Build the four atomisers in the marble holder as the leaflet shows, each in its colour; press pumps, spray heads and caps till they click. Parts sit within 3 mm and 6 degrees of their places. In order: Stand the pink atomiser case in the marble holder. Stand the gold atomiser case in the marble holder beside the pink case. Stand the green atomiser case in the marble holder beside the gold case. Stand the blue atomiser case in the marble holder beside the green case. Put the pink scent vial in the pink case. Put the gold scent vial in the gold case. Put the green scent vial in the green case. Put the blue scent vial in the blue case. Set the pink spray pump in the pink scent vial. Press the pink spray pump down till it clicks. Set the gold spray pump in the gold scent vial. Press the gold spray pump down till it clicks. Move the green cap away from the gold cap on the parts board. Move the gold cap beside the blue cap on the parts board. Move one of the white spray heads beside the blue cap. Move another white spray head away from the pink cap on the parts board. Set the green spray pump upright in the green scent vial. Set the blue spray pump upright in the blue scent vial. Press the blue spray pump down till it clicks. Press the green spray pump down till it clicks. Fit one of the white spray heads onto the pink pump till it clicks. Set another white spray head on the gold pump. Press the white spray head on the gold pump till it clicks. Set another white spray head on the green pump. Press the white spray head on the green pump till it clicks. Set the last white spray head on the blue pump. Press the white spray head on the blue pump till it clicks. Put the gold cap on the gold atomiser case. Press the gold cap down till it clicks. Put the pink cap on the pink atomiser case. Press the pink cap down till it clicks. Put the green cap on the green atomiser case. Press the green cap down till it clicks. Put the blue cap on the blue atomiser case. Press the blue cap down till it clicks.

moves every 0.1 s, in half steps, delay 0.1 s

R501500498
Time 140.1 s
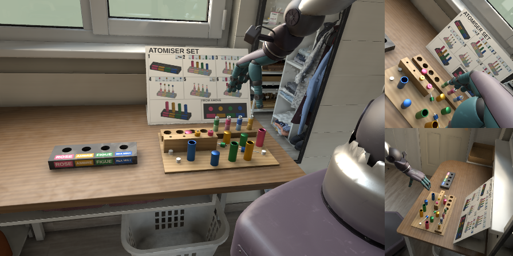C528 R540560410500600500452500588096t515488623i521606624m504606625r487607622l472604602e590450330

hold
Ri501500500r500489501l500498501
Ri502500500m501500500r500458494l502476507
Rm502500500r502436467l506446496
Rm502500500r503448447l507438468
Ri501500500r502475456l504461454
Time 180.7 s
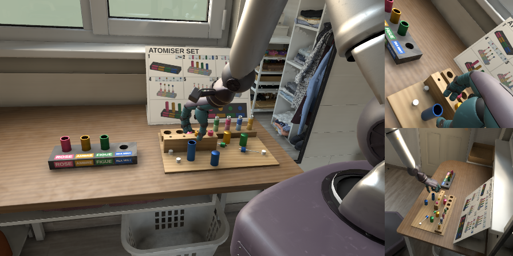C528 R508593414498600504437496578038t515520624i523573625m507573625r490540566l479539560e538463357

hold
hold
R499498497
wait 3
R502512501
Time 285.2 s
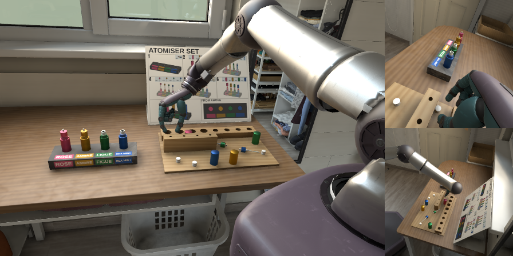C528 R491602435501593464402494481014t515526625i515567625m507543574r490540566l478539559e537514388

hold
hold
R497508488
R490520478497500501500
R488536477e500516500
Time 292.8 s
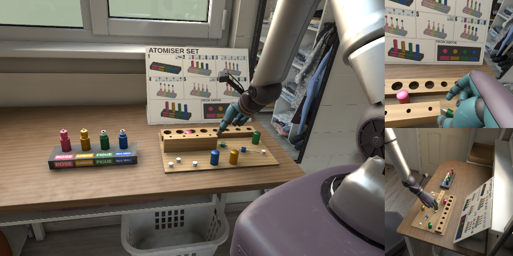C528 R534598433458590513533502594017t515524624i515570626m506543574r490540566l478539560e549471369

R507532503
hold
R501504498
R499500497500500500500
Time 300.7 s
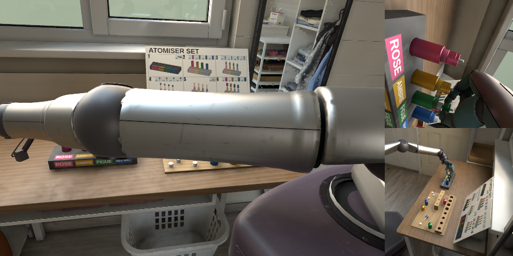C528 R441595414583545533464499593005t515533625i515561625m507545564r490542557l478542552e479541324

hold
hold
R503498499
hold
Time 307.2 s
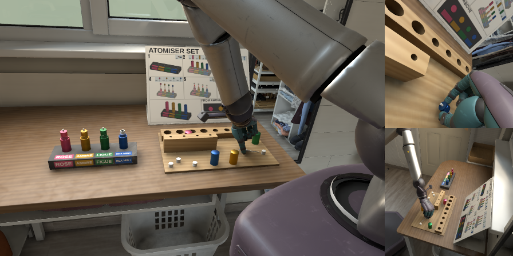C528 R550613429531595493515502599008t515530625i516562626m506543574r490540567l479539560e503494358

R501496498t501510498i501491498
R496478498498498504500t500509498r500500497
R486458496498496510500m500500497r500500497l501500498
R459440493496494524500m500500497r500500497l501501498
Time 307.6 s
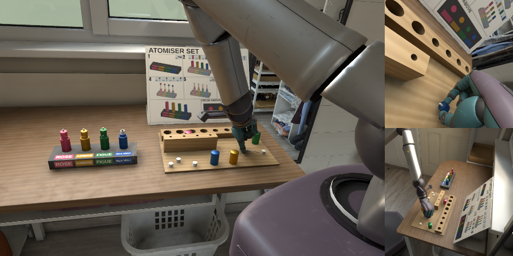C528 R550611429530595493514503599004t515532624i516560625m506543571r490540563l479539557e506489357

R430434489495490537500m500500497r500500497l501501498
R406434490492486549500m500500497r500500497l500500498
R396438488491484555500
R396442489492482558500t501508498m500500497r500501498l500500498
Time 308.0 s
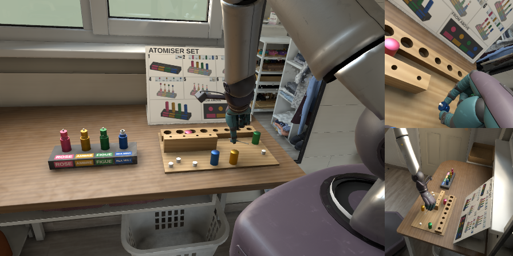C528 R536600427508599491506509599004t515532624i516560625m506544567r490540560l479540554e529469358

R396448489492482558500
R397452490492482558500
R397456490492484560500m500501498r499501499l500501499
R396460489491482561500
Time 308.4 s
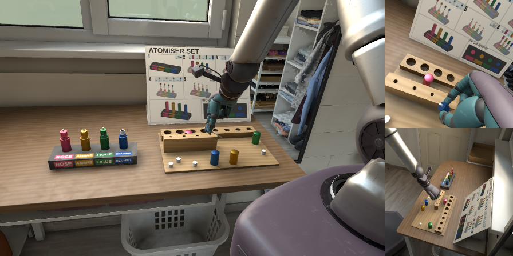C528 R516591424475596485491513599004t515532624i516560625m506544565r491541558l479540552e560465364

R389460489491482566500
R385460489490482568500r500501499
R380462489489482570500
R378466490490482568500
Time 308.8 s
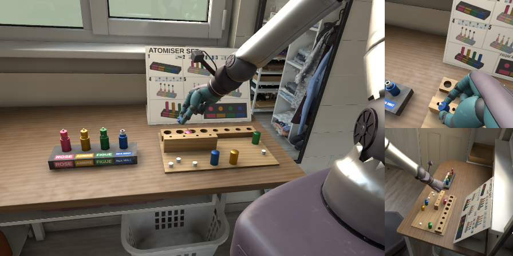C528 R494584422444579475475513596005t515532624i516560625m506545563r490542557l479541552e589484376

R376470490491482566500
R376478490493484562500
R377488488490486557500
R394504489493490547500
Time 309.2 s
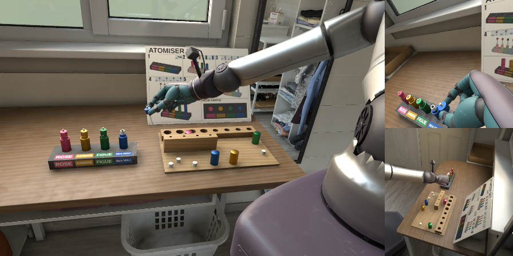C528 R471578420422551464460505592005t515532624i516560625m506545563r490542557l479541552e599521387

R426522490495492533500
R462530492496496518500
R485522495
hold
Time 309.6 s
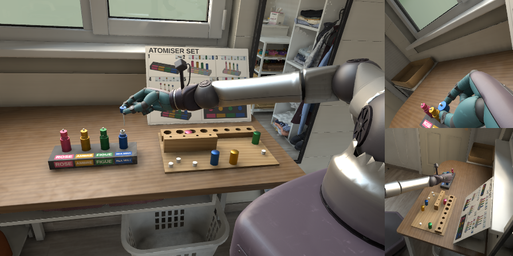C528 R459581419416535458456500590005t515532624i516560625m506545563r490542557l479541552e596544387

hold
hold
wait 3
R499500497
hold
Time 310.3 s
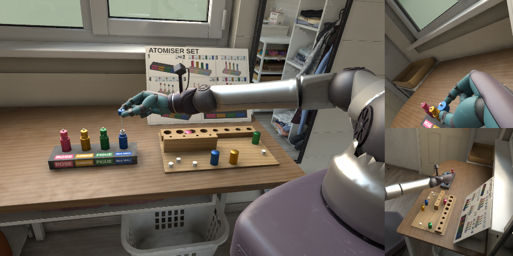C528 R458581418416534458456500590005t515532624i516560625m506545563r490542557l479541552e595545387

hold
R499498497
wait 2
R499504502498500499500
R500510504496500498500
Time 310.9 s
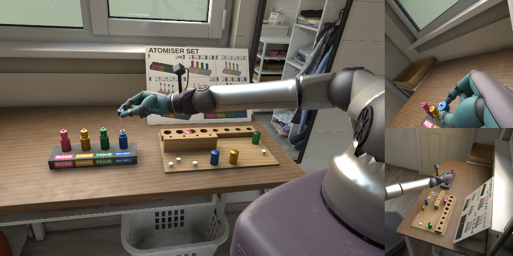C528 R458582418416534458456501590005t515532624i516560625m506545563r490542557l479541552e595544388

R500516504
R502518501
R501520498
R501520498
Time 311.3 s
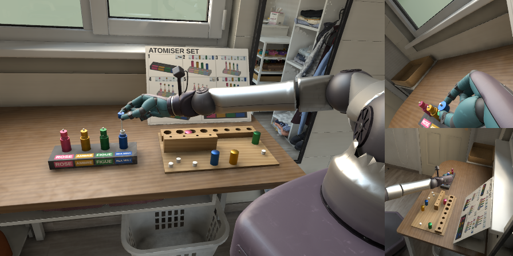C528 R458585419416534458456502590005t515532624i516560625m506545563r490542557l479541552e594547387

R501514498
hold
hold
hold
R500512500498500499500
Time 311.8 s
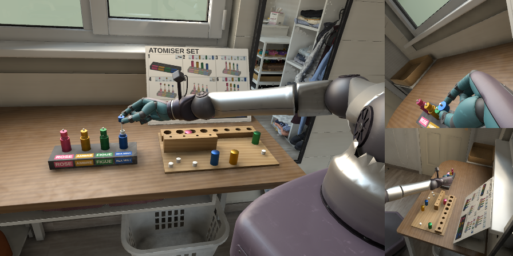C528 R458587419416534458456502590005t515532624i516560625m506545563r490542557l479541552e594549387

R500526500
R498536499
R499534497
R501530498
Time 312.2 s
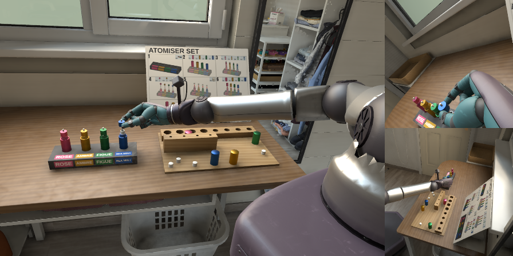C528 R457593419416534457456503590005t515532624i516560625m506545563r490542557l479541552e593553386

R501524498
R501518498
R501514498
hold
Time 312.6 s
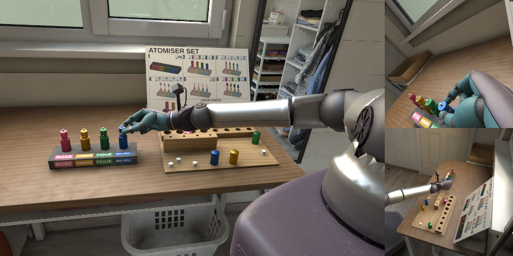C528 R457597419416534457456503590005t515532624i516560625m506545563r490542557l479541552e593557385

hold
hold
Rt501506499i500494498
R501498498t500502500i500498500
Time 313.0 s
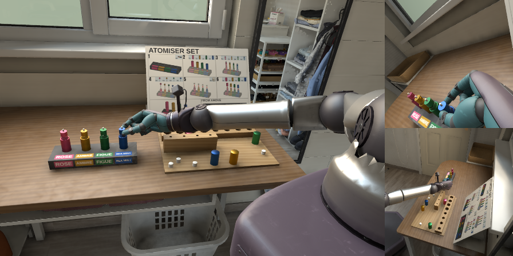C528 R458597419416534457456503590005t515532624i516560625m506545563r490542557l479541552e593558385

Rt500499500i500501500
Rt500497500i500503500
R501498498t500495500i500505500
Rt500494500i499508500m500500502r500498503l500498502
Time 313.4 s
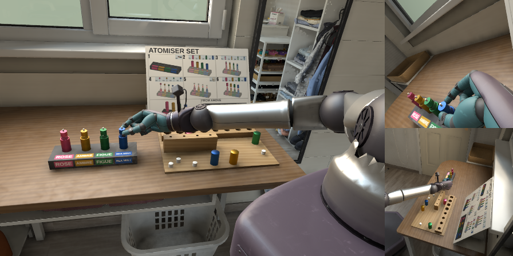C528 R458597419416534457456503590010t515529625i516563626m506545563r490542557l479541552e593557385

Rt500496500i499505500m500499507r500498506l500498505
Rt500499500m500500505r500499506l500499505
Rm500500503r500500504
Rm500500502r500500502l501500502
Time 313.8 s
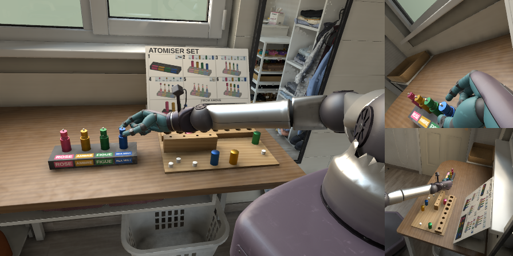C528 R458597419416534457456503590015t515526625i515568626m506544569r490540563l478539557e593557385

Rr500500502
Rm500500502r500500502l500500502
R501494498m500500502r500500502l500500502
R501482498501500498500m500500502
R499468497502502494500m500500502
R498460490508504482500m500500502
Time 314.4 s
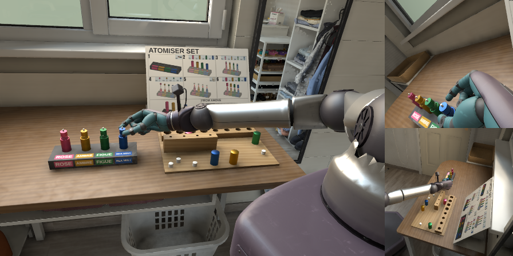C528 R458595419416535458456503590015t515526625i515568626m506543571r490540566l478539559e593553386

R497460486514506467500m500500502
R498464484517508457500m500500502
R499468482518510453500
R499470482519510452500
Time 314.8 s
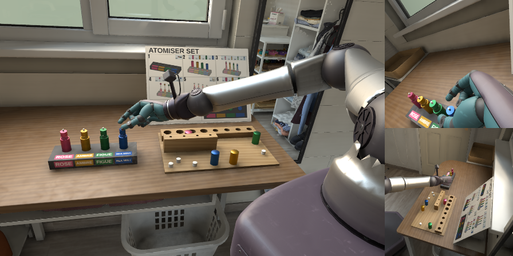C528 R457590417424554464460505592015t515526625i515568626m506543574r490540566l479539559e582516391

R500468480522510449500
R499468482523510447500
R498468484522510450500
R497470486518508458500
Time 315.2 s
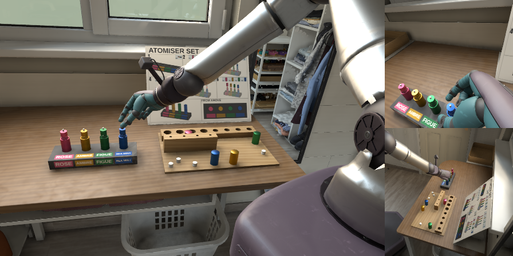C528 R458586414443579476467504594015t515526625i515568626m506543574r490540566l479539559e551479376

R497474486517508461500
R498480484516508463500
R497482481513506464500
R497482481513506464500
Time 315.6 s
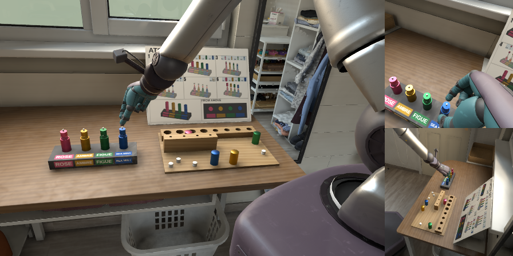C528 R458583412462592488473502596015t515526625i515568626m506543574r490540566l479539559e525467352

R497484481513506464500
R495486476517506461500
R497488472516508459500e383552342
R495496476516506463500
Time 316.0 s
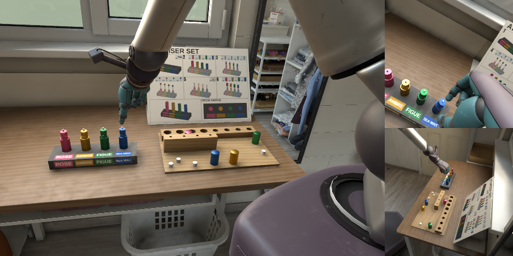C528 R458580409483598497477499597015t515526625i515568626m506543574r490540566l479539559e504470324

R498508484513504471500
R501516492508502482500
R503512497
hold
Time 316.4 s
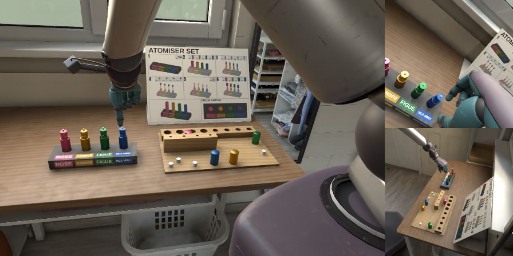C528 R458581407498600504480496598015t515526625i515568626m506543574r490540566l479539559e495478313

hold
hold
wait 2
R504500500
hold
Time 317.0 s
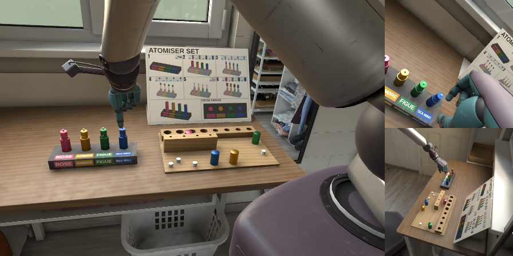C528 R458582407499600504479496598015t515526625i515568626m506543574r490540566l479539559e495478313

hold
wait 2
Rt500495500i501506501m499500505
Rt500483502i500519502m499507526
Rt500471500i506530500m498532545
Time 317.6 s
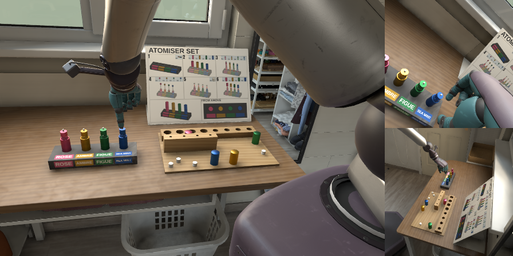C528 R458582407499600504480496598023t515521625i516575627m505543582r490540566l479539559e495478313

Rt500468498i505528498m501557544
Rt500477496i504518496m503549526
Rt500488497i504509498m500536506
Ri503503499
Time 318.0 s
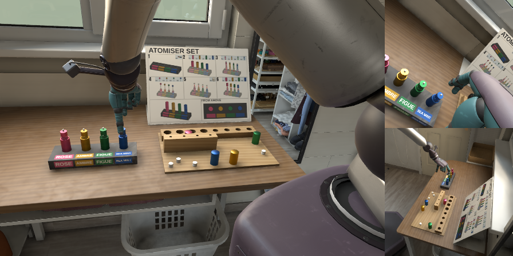C528 R458582407499600504479496598096t515489623i522603625m507598626r490540566l479539559e495478313

hold
hold
Rt500513502i500493501m500493500
Rt500516502i500488501m500488500
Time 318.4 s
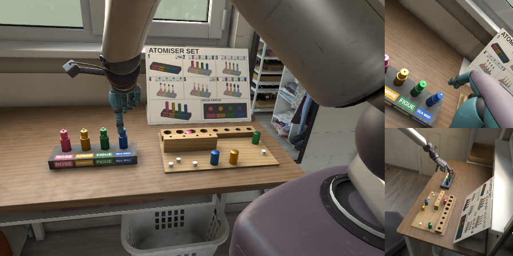C528 R458582407499600504479496598096t515490623i523602626m506604625r490540566l479539559e495478313

Rt500509501i500490500m500488500
Rt500505500m500495500
Rt500503500i500502499m500495500
Ri500498499m500496500
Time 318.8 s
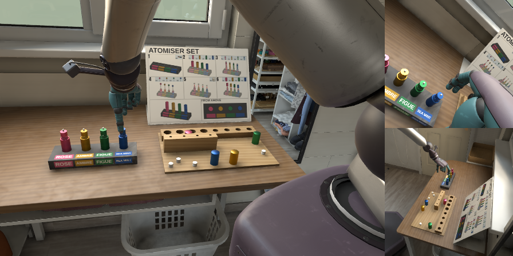C528 R458582407499600504479496598076t515502624i523592626m506593625r490540566l479539559e495478313

Rt500504500i500499500m500497500r500500499
Rt500501500i500497500m500498500r500500501
R503502499t500504500m500498500r500500499
R503520499t500499500m500499500r500500501
R503538499
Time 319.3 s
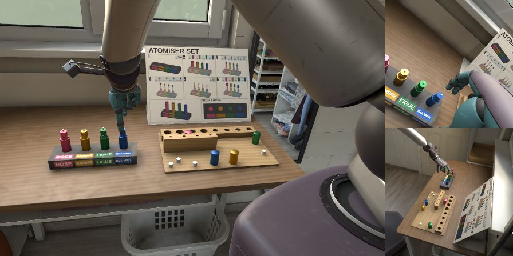C528 R458582407499600504479496598068t515506625i523590626m506589625r490540566l479539560e494479313

R503548499
R503546497
R503534497
R503524497
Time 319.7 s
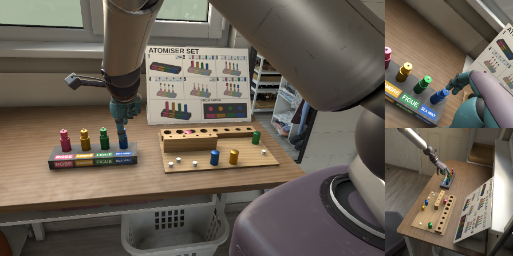C528 R458590407499600504479496598070t515504624i523590626m506589625r490540567l479539560e491483315

R503522497
R503526497
R505532493
R506538492
